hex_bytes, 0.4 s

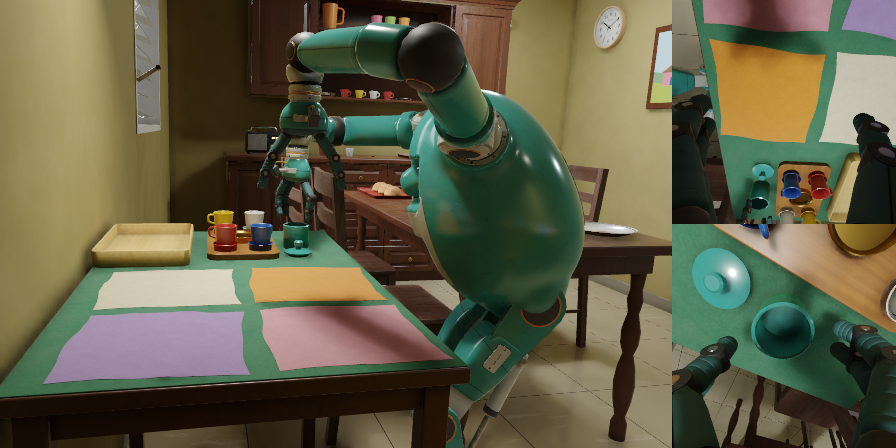R -100 231 1459, -1 100 1, -69 -1 72, 88, tips 0 -53 145, 12 52 147, -12 52 147. L -60 103 1043, 0 100 0, -97 0 -23, 126, tips 0 75 145, 12 -74 147, -12 -74 147. Base. Camera 1105, 1 17 98, 100 -4 0

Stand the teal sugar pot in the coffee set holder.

8077F49448008008004D3800800800800800800800800800800800800800800800000800800800800800800800800800800800800
